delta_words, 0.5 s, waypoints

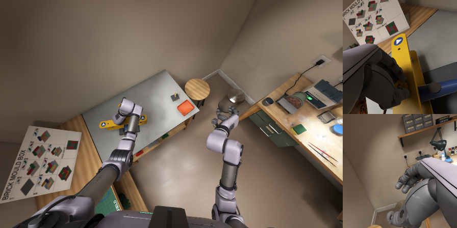R 288 572 246, 0 56 83, 97 -20 14, 46, tips 15 16 124, 23 77 126, 5 78 125, -14 78 122, -34 78 109. L -372 825 273, 0 100 2, 90 -1 43, 15, tips 15 -32 123, 22 -60 124, 5 -63 125, -12 -42 56, -28 -40 51. Base. Camera 984, 0 93 36, 100 0 0

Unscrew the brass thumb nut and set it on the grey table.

R down 1 near 1 cw 1 tipleft 1 open 1t500499500i500501500m500501500r500500500l500500500 L left 2 up 1 near 4 tipnear 1 ccw 38 close 15t505456474i498520491m500525486r500500500l500500500 B500500500
